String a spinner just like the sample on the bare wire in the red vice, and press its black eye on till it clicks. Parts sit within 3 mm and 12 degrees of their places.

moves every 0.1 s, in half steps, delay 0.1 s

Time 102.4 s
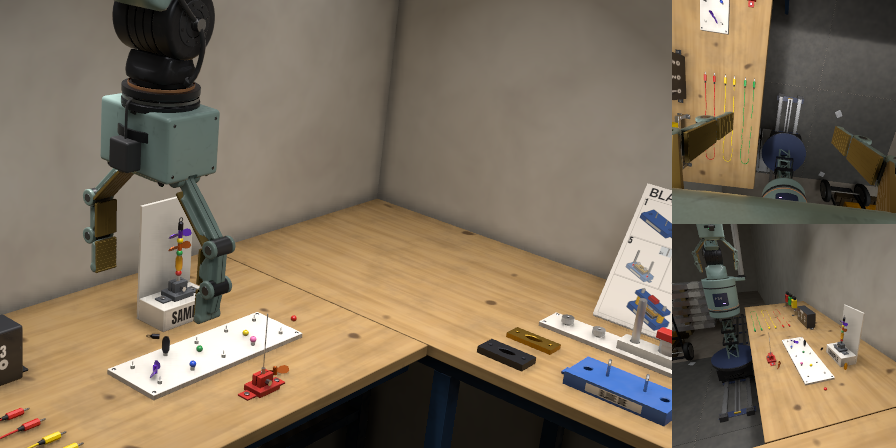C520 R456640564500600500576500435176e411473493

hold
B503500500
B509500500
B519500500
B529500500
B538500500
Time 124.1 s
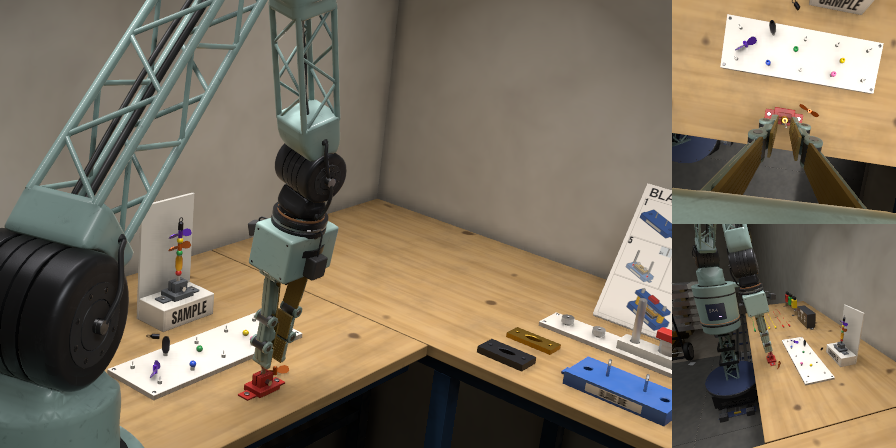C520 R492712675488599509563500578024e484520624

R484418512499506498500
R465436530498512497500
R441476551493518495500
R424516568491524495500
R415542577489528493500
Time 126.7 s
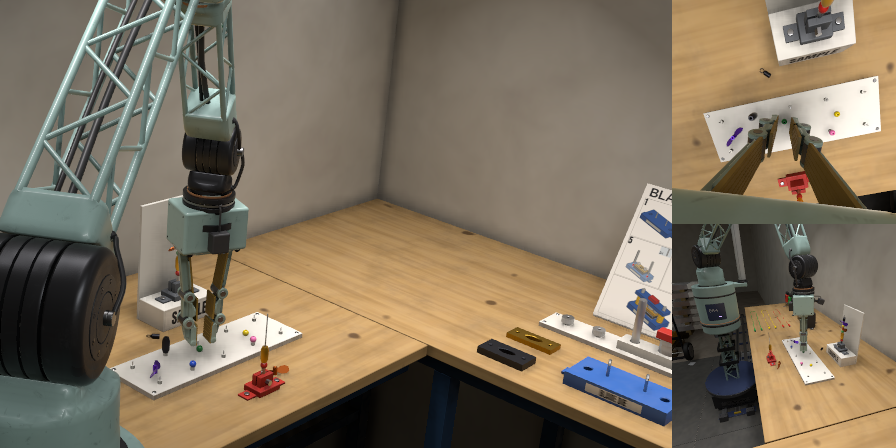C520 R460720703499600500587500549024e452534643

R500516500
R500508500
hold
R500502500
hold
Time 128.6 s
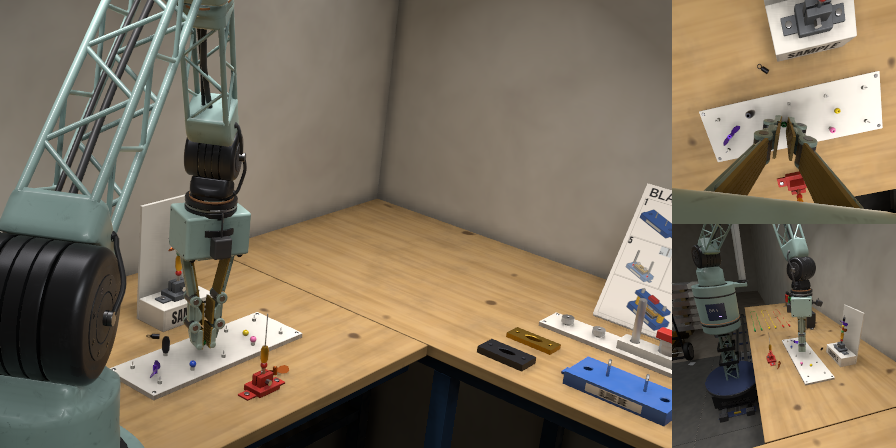C520 R462719701500600501588500548011e454532641

R554408452496508501500
R559410449496508501500
R560416447497506500500
R565422444496506498500
R565438441494508499500
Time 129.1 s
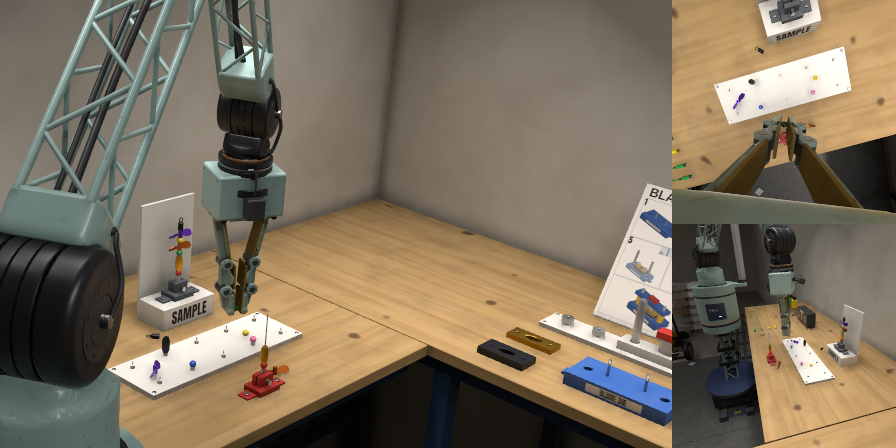C520 R476695689499600503590499543011e462511623

R562462443494508499500
R543498461497506500500
R522522483
R506526495
R502510499496500498500
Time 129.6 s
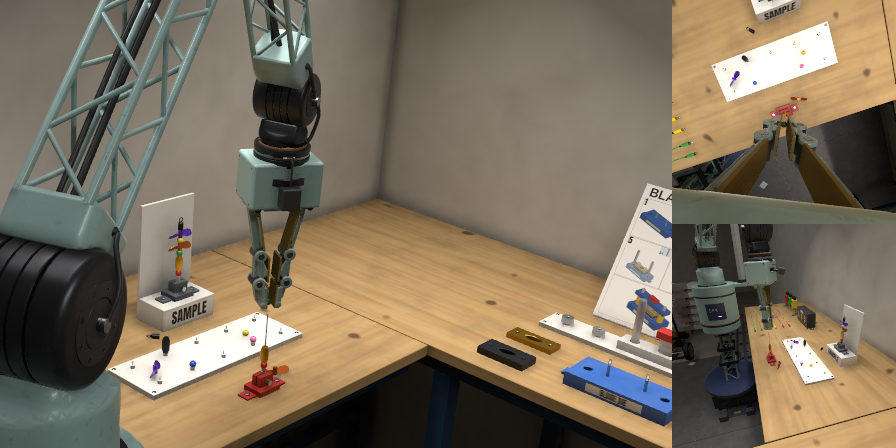C520 R489688677499600502592500538011e470504614

hold
R500500500
hold
hold
R500502500
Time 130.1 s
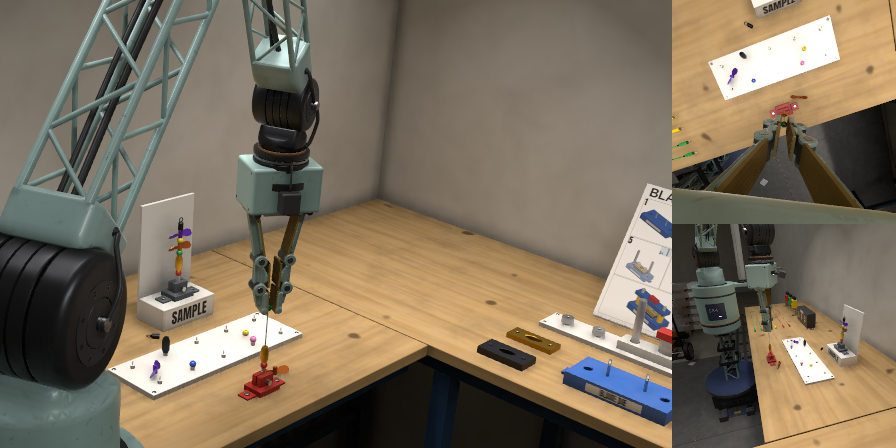C520 R489690677500600500592500538011e470506616

R500506500
R500508500
R500510500
R500510500
R500510500
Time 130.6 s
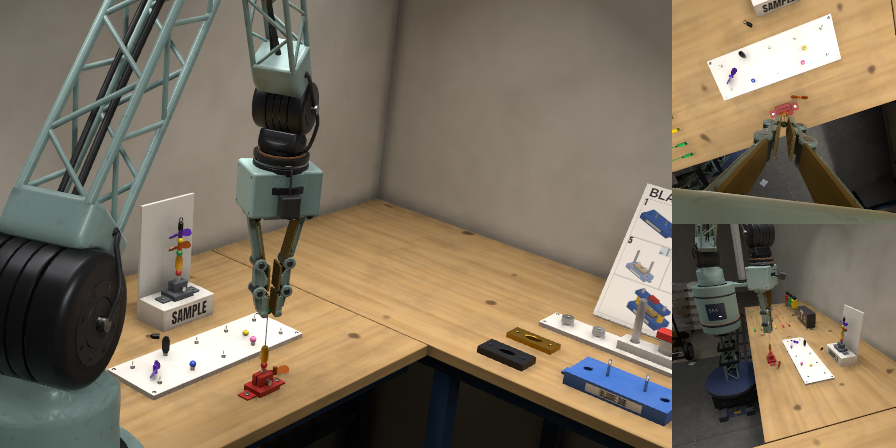C520 R489691677500600501592500538011e470507616

R500508500
hold
hold
hold
R500522500
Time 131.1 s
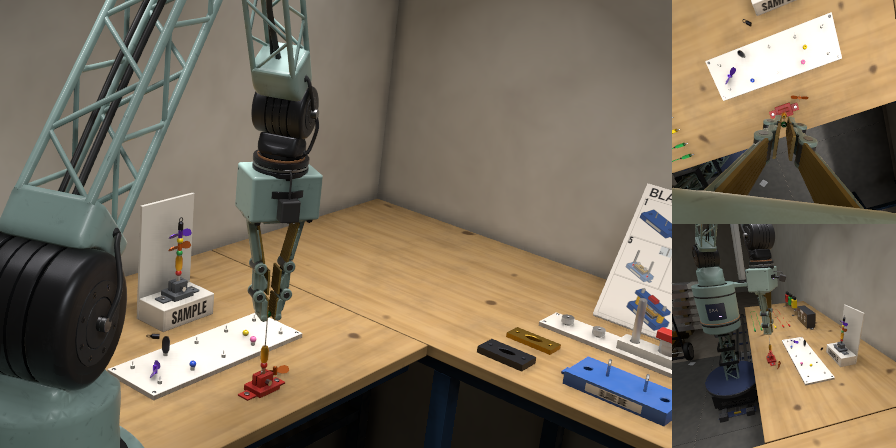C520 R489693677500600501592500538011e471508617

R500544500
R500556500
R500548497
R500536500
R499524498
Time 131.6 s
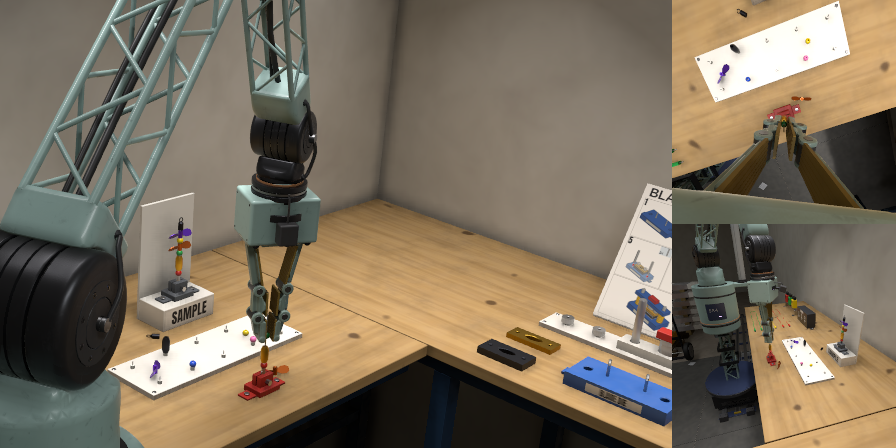C520 R489703677499600501592500538011e473514623

R500514500
R500508500502500499513
R500504500
hold
hold
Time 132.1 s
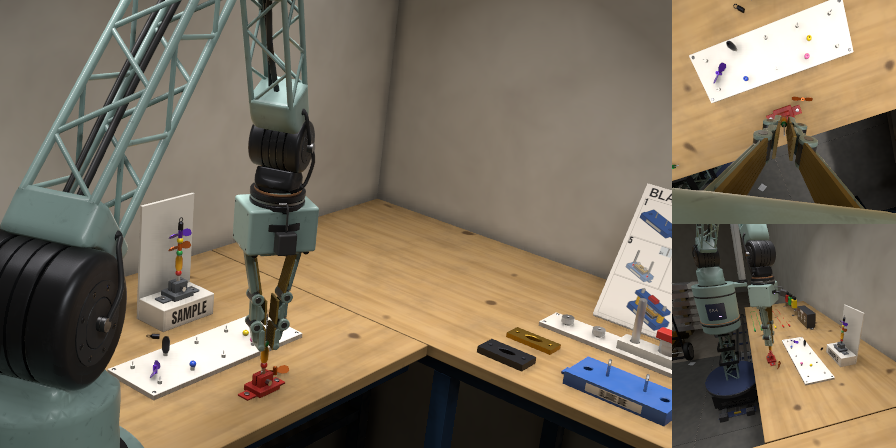C520 R489707677500600501592500538017e473517625

hold
hold
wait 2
R500466500500500500540
R501442504500500500540
R509466528500500500540
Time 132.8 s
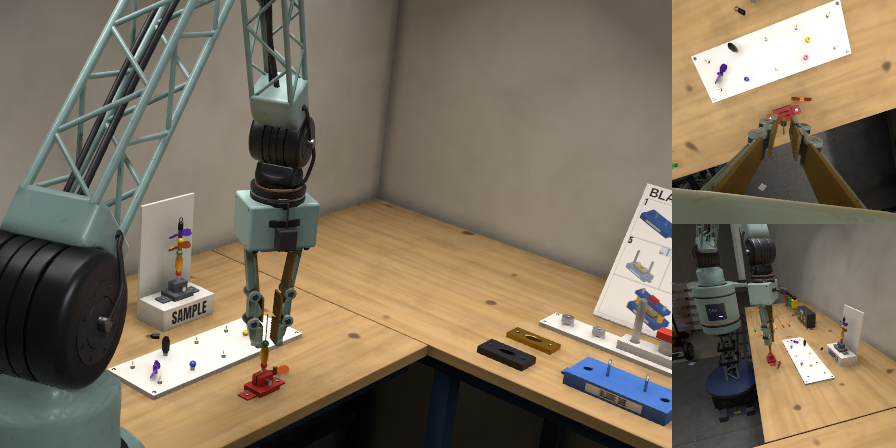C520 R489702677500600501592500538025e473515624

R519524559498500501536
R520568571
R517574560
R512564541
R507548525
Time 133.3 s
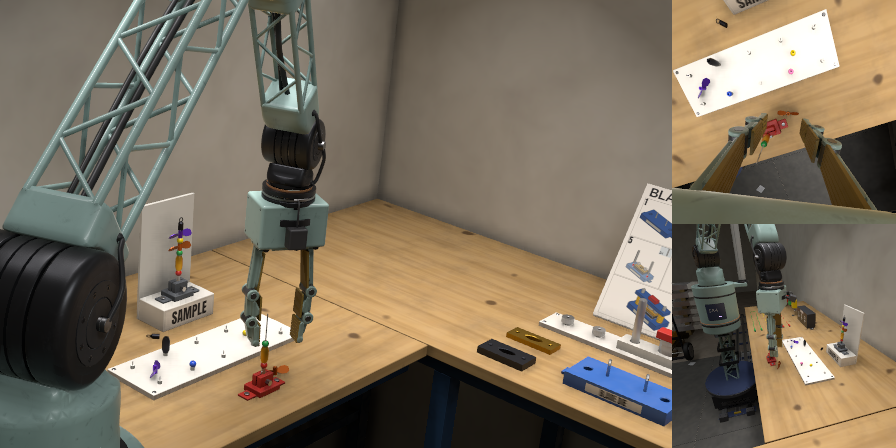C520 R493711691499600499592501538066e475524631

R503524510
R501508504
hold
hold
hold
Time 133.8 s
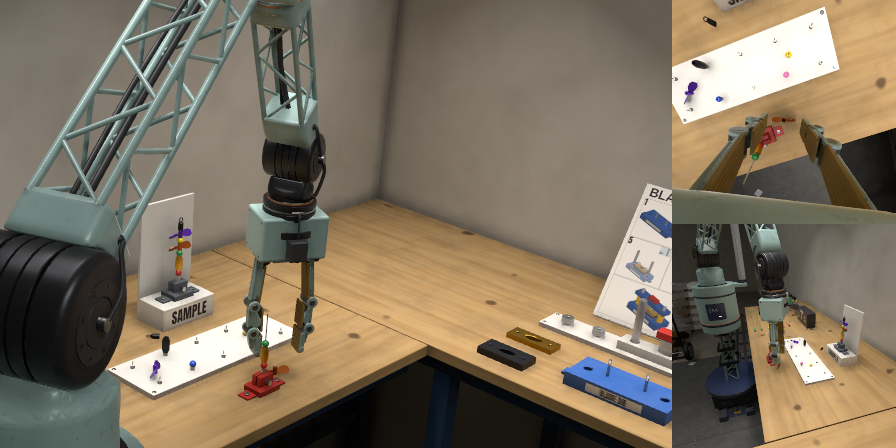C520 R494716693499600500592500538066e476530635

hold
hold
R498500501
hold
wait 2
R500522500
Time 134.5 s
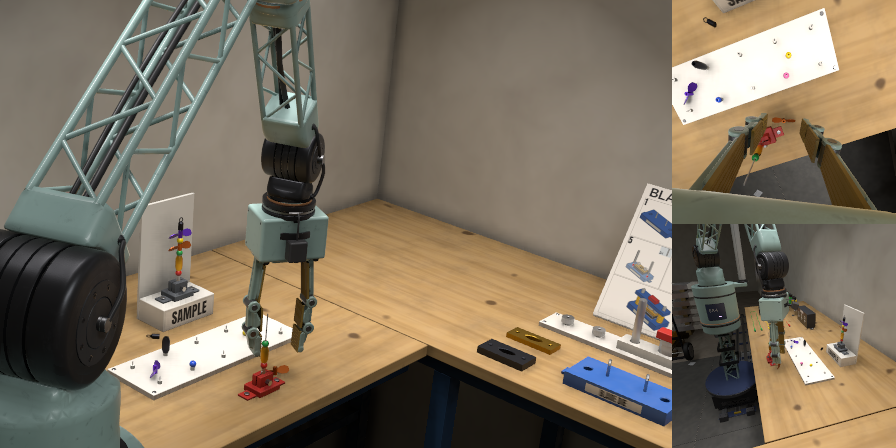C520 R494716693500600501592500538066e476530635

R500544500
R500552500
R500540500
R500524500
R500516500
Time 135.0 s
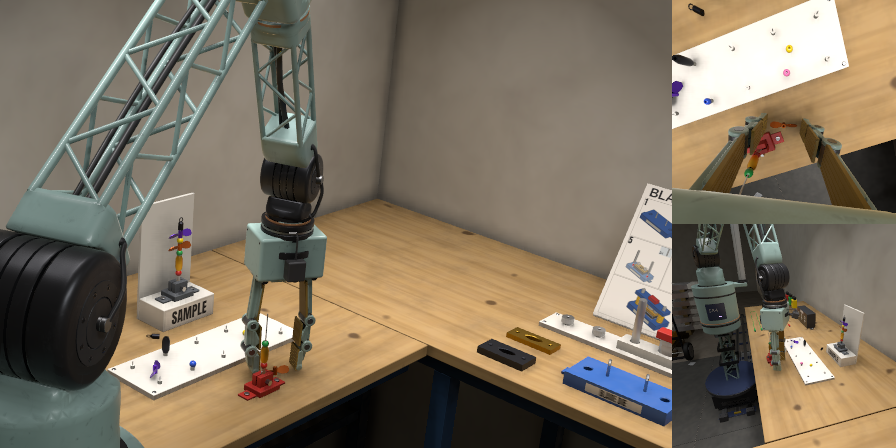C520 R494725693499600500592500538066e477536639

R499508498
hold
R500502500
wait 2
R501502502500502500490
R501502502500502500490
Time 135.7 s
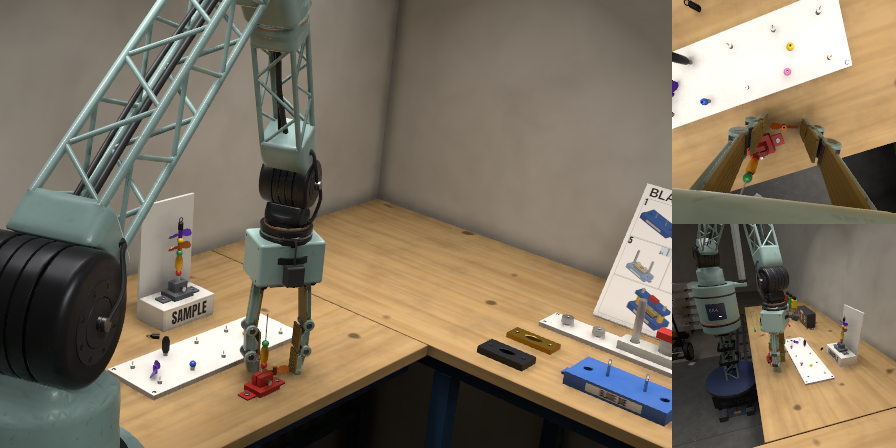C520 R494727693500600501592500538066e477538639

R500502500500500500460
R500502500500500500460
R499502498500500500490
R500502500500500500490
R500502500500500500490
hold
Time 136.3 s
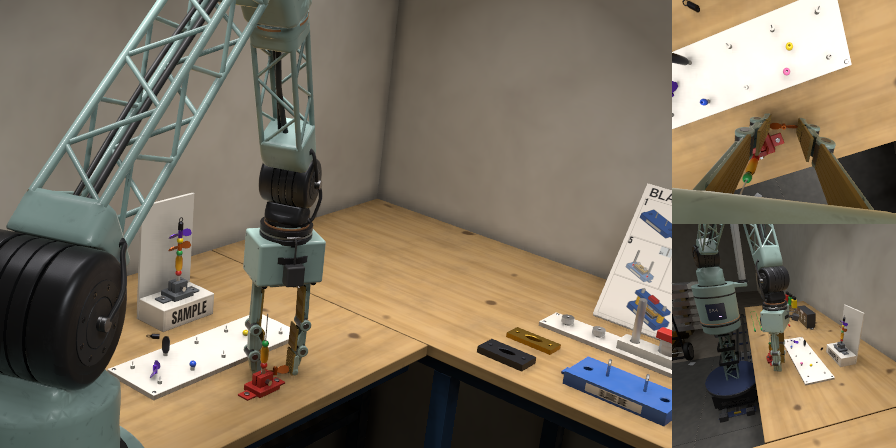C520 R494727693500600500593500538053e477538639

hold
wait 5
R500464500
R500424500
R498386494500498500500
R495378491498494501500
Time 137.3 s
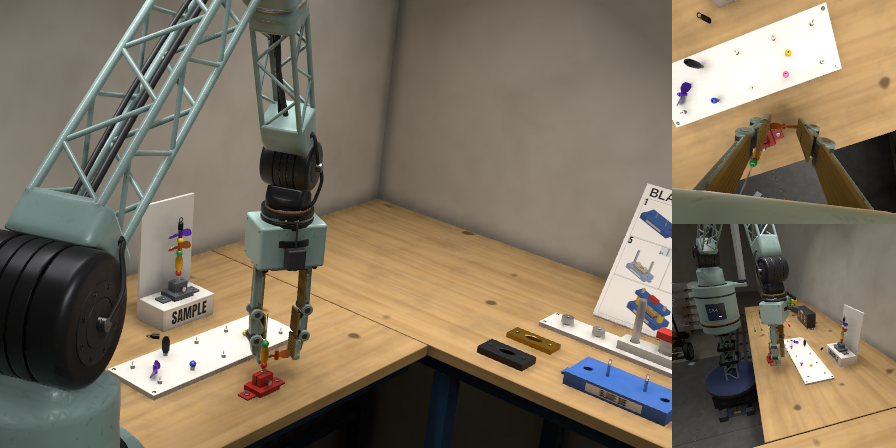C520 R494716693500600502593499538053e476532636

R494374482497486502500
R491378472497478502500
R484408451496466501500
R479442438496454501500
R482488445497458500500
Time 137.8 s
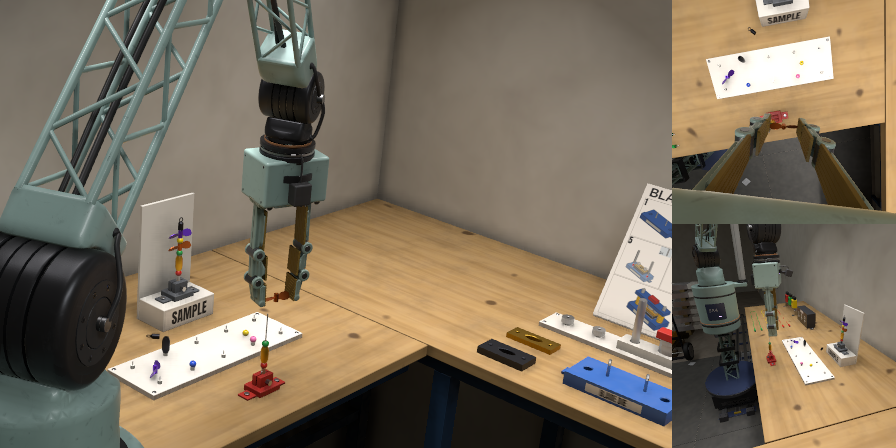C520 R491687685500600502583499556053e471509618

R487518461496472501500
R492524481
R498510494497496502500
hold
hold
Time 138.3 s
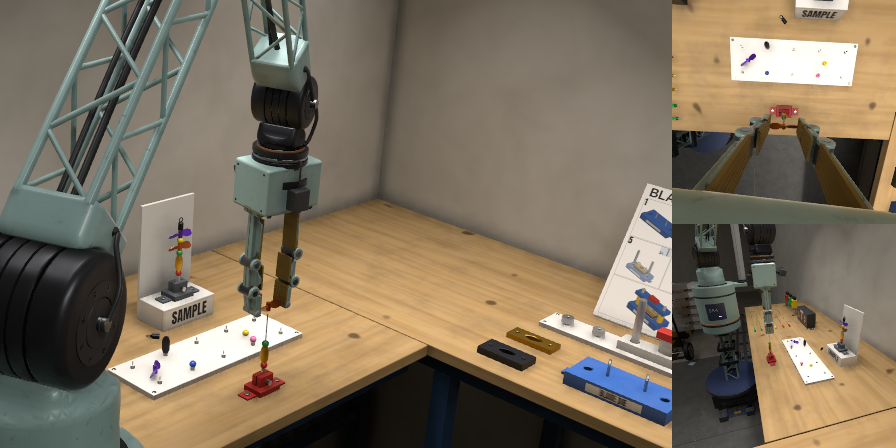C520 R489689678499600501571500570053e470506616

R500502500
R500504500
R500508500
R500510500
R500510500
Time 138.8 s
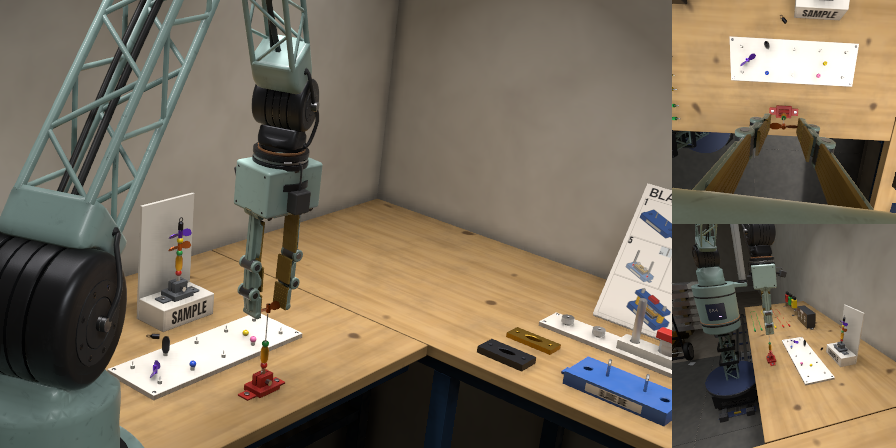C520 R489690678499600501571500570053e470506616

R500510500
R500510500
hold
hold
hold
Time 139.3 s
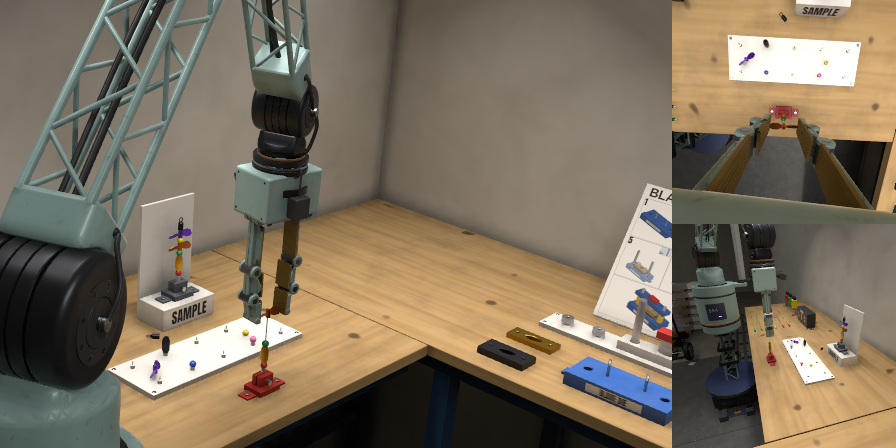C520 R489692678499600501571500570053e470508617

R500528500
R500554500
R500558500
R499536498
R500518500502500499500
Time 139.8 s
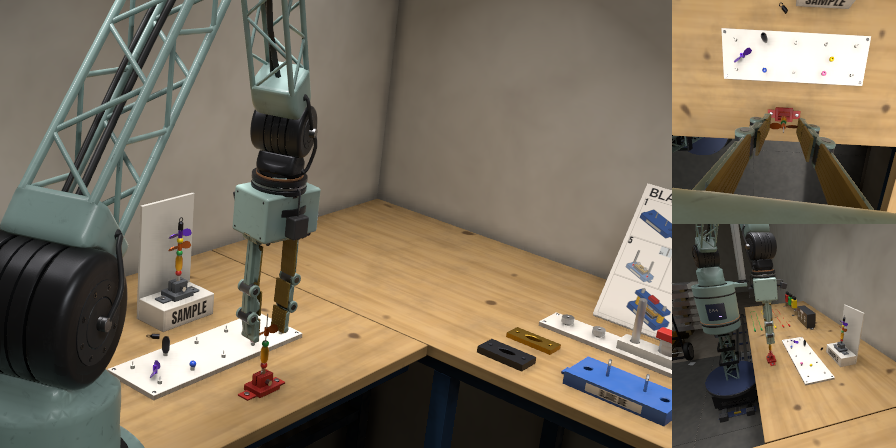C520 R489701678499600500571501570053e472513622

R500510500502500499513
hold
hold
hold
hold
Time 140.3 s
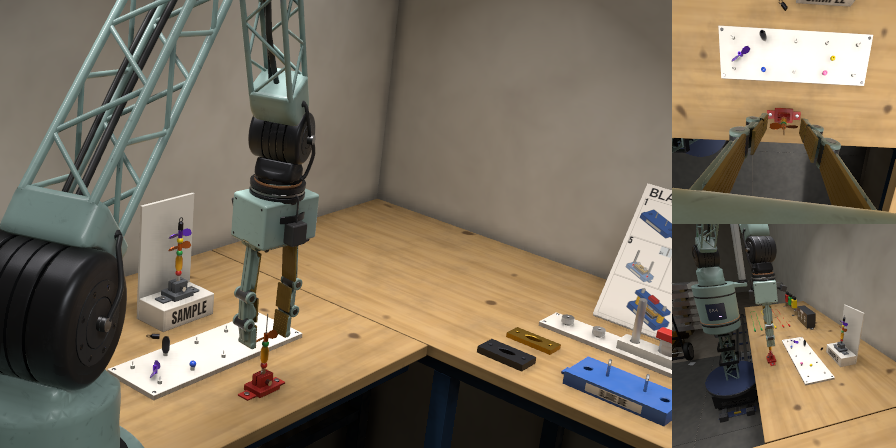C520 R489703678499600501571500570066e472515624

hold
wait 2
R498472507500504500500
R496448521500510500460
R488458556500528500460
R480496594498546501460
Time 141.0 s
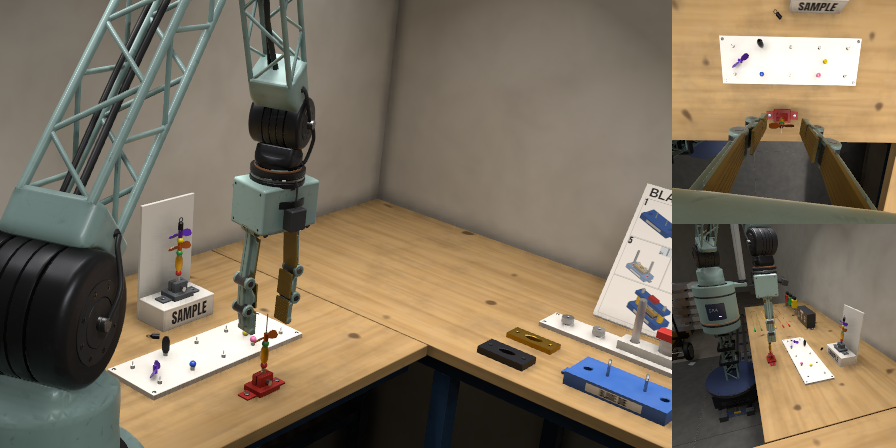C520 R488696681499600502575499566063e471511621

R476522615497554500467
R475526614500556500500
R475530611503554500500
R477538610504554499500
R480546597504548499500
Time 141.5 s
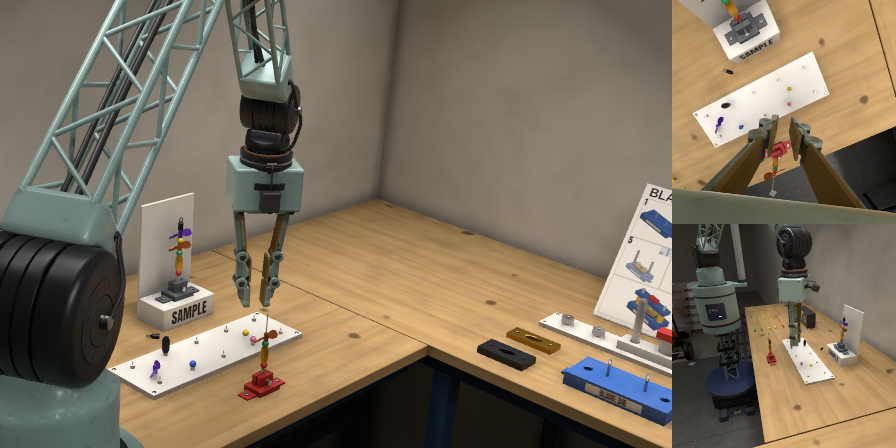C520 R482701709499600499597501522024e465525634

R482550580504540499500
R490552549506522501500
R496546518507508499500
R501526502
hold
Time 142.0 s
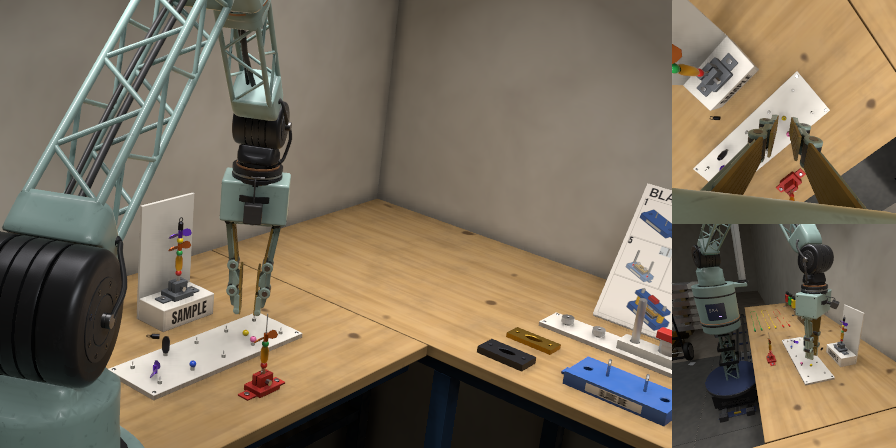C520 R479713723500600499600500498024e463541645

hold
hold
R499524498
R499544498
R500550500
